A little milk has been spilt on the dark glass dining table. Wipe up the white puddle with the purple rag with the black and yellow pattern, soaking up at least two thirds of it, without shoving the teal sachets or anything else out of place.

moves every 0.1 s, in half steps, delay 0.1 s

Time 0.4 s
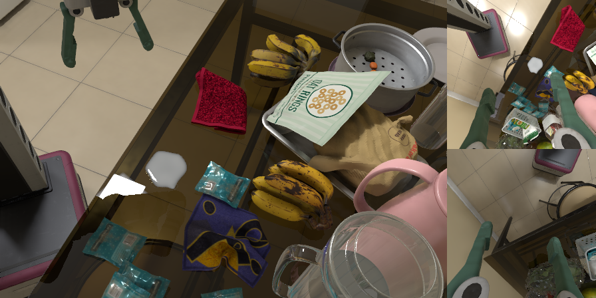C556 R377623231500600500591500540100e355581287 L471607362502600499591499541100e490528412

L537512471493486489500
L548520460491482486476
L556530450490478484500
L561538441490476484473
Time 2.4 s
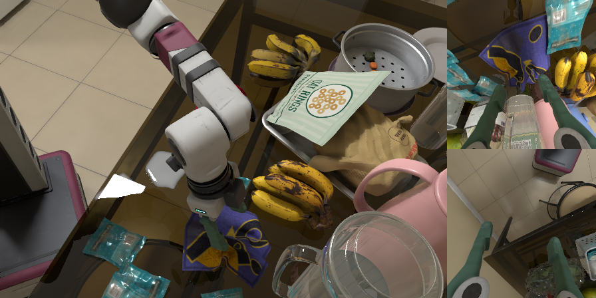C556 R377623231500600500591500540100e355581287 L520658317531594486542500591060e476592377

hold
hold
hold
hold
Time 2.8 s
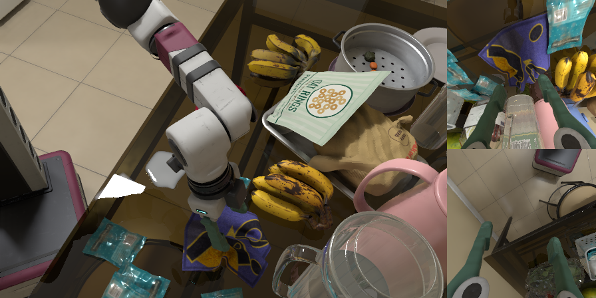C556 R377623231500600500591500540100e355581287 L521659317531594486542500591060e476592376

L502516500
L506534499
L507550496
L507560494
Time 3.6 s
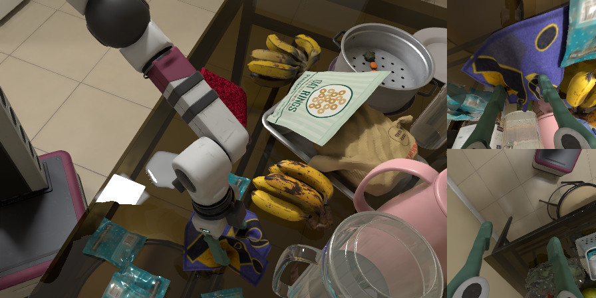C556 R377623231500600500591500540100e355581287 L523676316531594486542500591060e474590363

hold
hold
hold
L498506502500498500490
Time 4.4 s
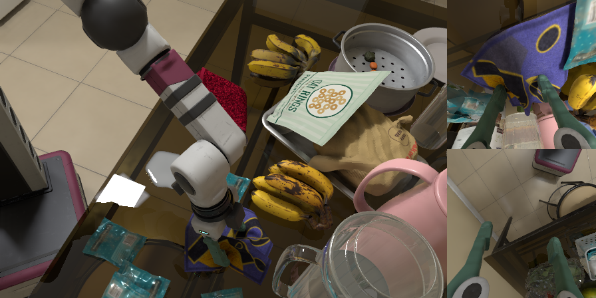C556 R377623231500600500591500540100e355581287 L523676316531594486542500591055e474590362

L500504502500500500490
L498504502500500500490
L498504502500500502490
L498504500500500502490
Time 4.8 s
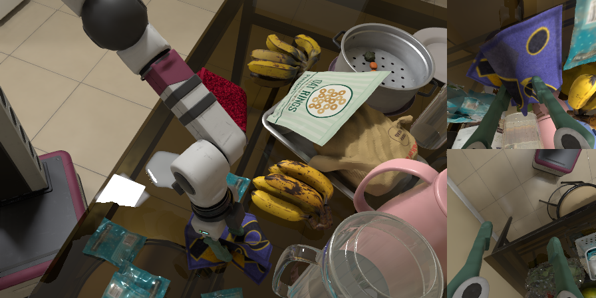C556 R377623231500600500591500540100e355581287 L523676316531594485542500591034e474590362

L500504500500500500490
L500504502500500500490
L498502502500500500490
L498502502500500500490
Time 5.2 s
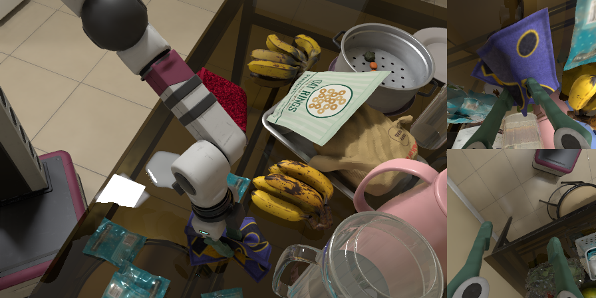C556 R377623231500600500591500540100e355581287 L523676316531594485542500591016e474590362

L500502500500500500493
L500500500500500500495
hold
L500492500
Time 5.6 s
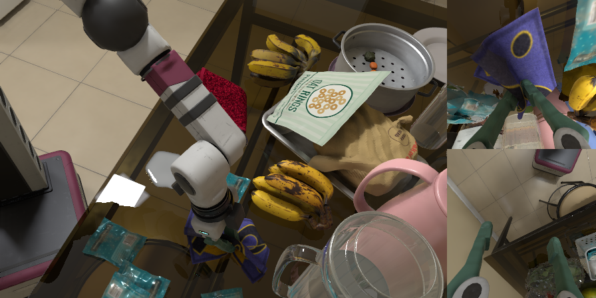C556 R377623231500600500591500540100e355581287 L523677316531594485542500591002e474590362

L498482500
L497466503
L495452505
L490442510500500502500
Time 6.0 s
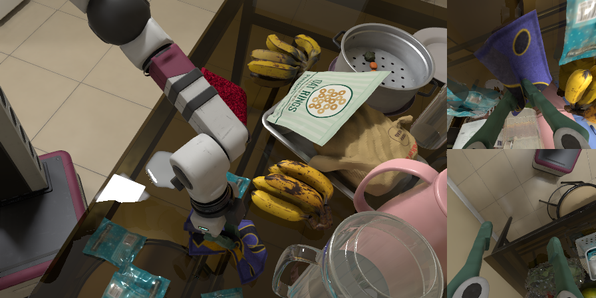C556 R377623231500600500591500540100e355581287 L522669316532594485542500591002e474593370

L481440517
L470450531503500505500
L457464547504500507500
L446478561504500509500
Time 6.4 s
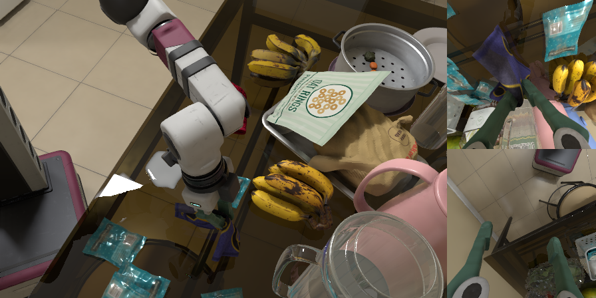C556 R377623231500600500591500540100e355581287 L516658323529595487542500591002e475594384

L438490571505500511500
L435494576505500513500
L435494576505500513500
L442496569505500511500
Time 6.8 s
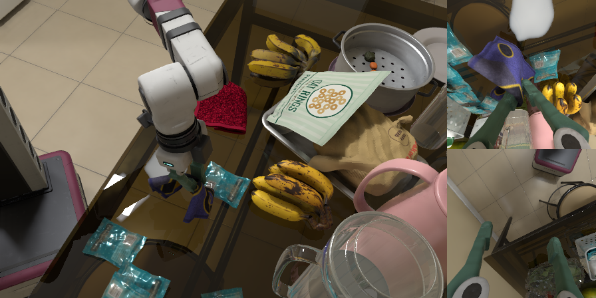C556 R377623231500600500591500540100e355581287 L502656339521597490542500591002e474593402

L450498559504500509500
L464498541504500507500
L475498526504500507500
L489500513
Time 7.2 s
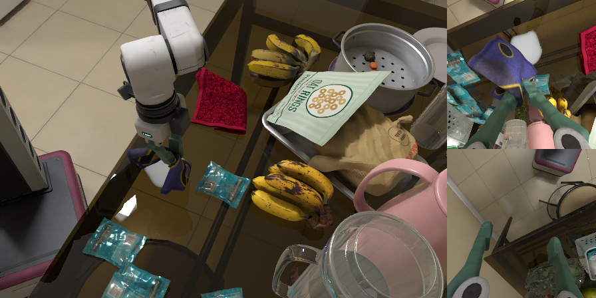C556 R377623231500600500591500540100e355581287 L494655348517598492542500591002e472591410

hold
hold
hold
hold
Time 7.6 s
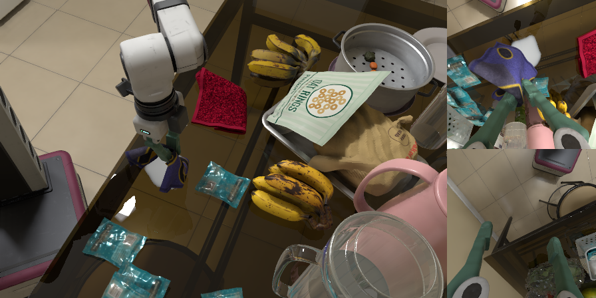C556 R377623231500600500591500540100e355581287 L493655349515599493542500591002e472591411

L500518500
L500538500
L498558500
L500570500
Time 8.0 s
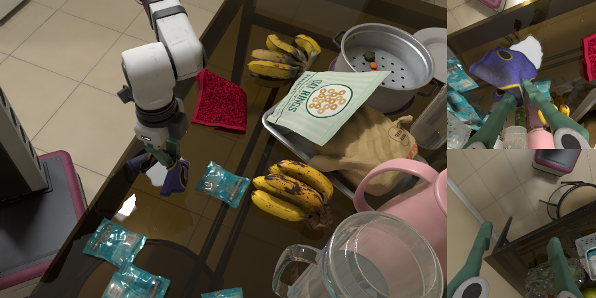C556 R377623231500600500591500540100e355581287 L493663349515599493542500591002e468595409

L500566500
L498554498
L488538494
L477522491
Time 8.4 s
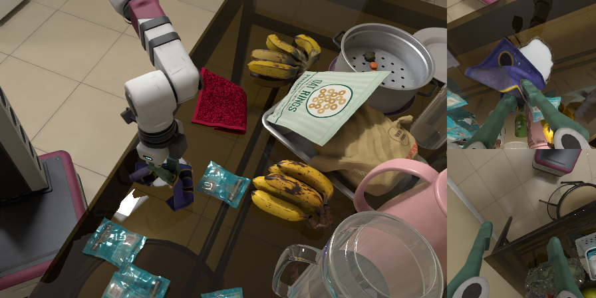C556 R377623231500600500591500540100e355581287 L493675349515599493542500591002e464599406

L466510493
L455502500
L452502515
L459502528
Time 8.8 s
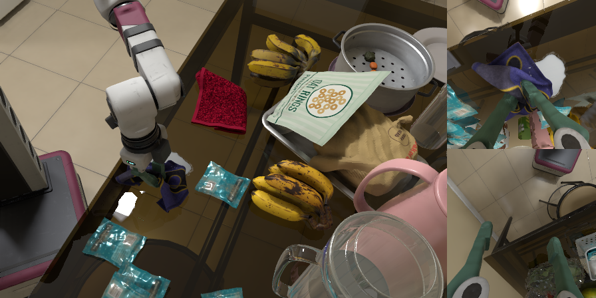C556 R377623231500600500591500540100e355581287 L483677349516598493542500591002e457603407

L470500538
L483502545
L497502550
L509502549
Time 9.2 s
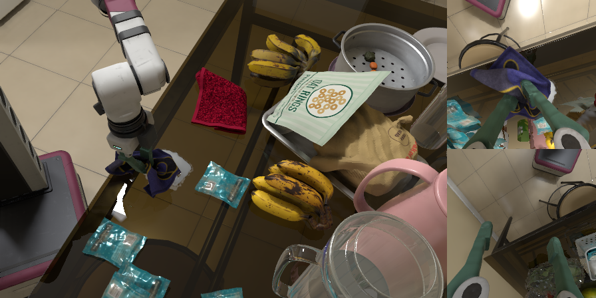C556 R377623231500600500591500540100e355581287 L479677357516598493542500591002e454602414

L524502544
L537502535
L546502520
L550502505
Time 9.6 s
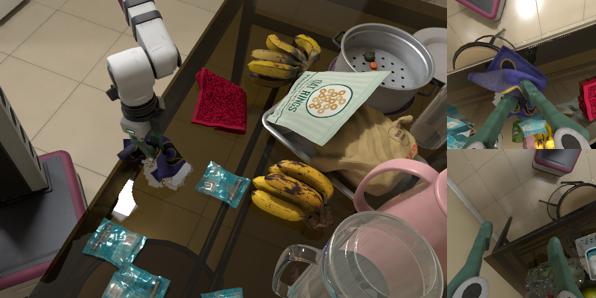C556 R377623231500600500591500540100e355581287 L486677366515599493542500591002e459596420

L548502487
L543500472
L532500462
L520502452
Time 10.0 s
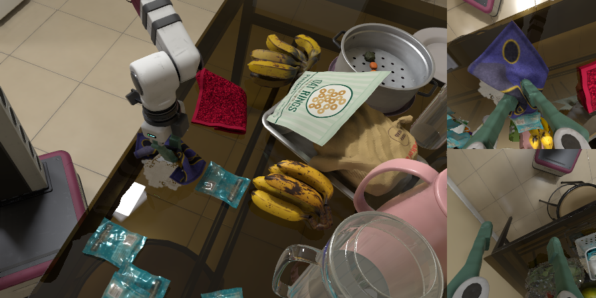C556 R377623231500600500591500540100e355581287 L494677361515599493542500591002e464597414

L503502450
L489500451
L476500456
L466502467
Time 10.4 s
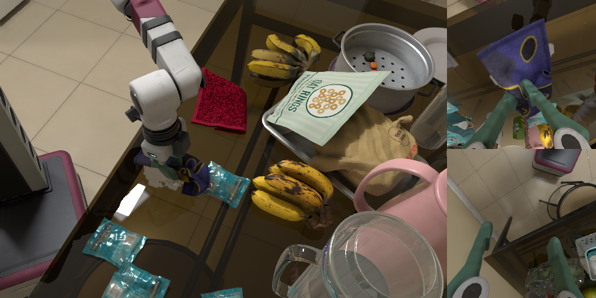C556 R377623231500600500591500540100e355581287 L493677351515599493542500591002e464599407

L459500481
L452500497
L454502515
L462502529
